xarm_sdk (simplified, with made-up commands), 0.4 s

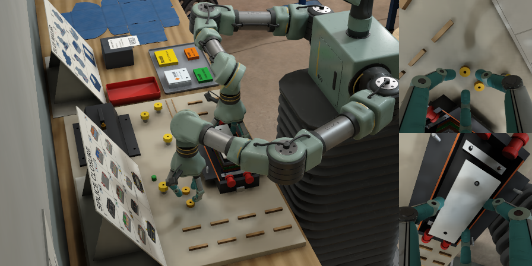R 408 2 103, -1 -1 -100, -100 0 1, 71, tips 0 -48 147, 36 21 146, -36 21 146. L 578 161 75, 0 1 -100, 98 -18 0, 39, tips 0 28 147, 24 -14 147, -24 -14 146. Base. Camera 851 1388 1291, -19 -76 -62, -96 26 -2
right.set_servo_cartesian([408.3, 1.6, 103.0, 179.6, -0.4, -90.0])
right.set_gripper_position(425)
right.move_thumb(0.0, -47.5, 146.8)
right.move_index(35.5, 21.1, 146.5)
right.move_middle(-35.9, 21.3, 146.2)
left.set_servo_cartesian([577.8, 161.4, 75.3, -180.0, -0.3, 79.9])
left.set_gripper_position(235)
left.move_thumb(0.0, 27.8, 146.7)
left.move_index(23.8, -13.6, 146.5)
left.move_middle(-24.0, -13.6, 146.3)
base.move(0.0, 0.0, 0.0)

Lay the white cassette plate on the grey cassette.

right.set_servo_cartesian([408.8, 1.2, 98.5, 179.7, -0.4, -90.0])
right.set_gripper_position(335)
right.move_thumb(0.0, -32.6, 144.9)
right.move_index(31.2, 11.5, 145.1)
right.move_middle(-30.7, 10.8, 144.3)
left.set_servo_cartesian([577.8, 161.7, 74.5, -180.0, -0.3, 79.9])
left.set_gripper_position(238)
left.move_thumb(0.0, 28.1, 146.8)
left.move_index(24.2, -13.7, 146.6)
left.move_middle(-24.4, -13.7, 146.4)
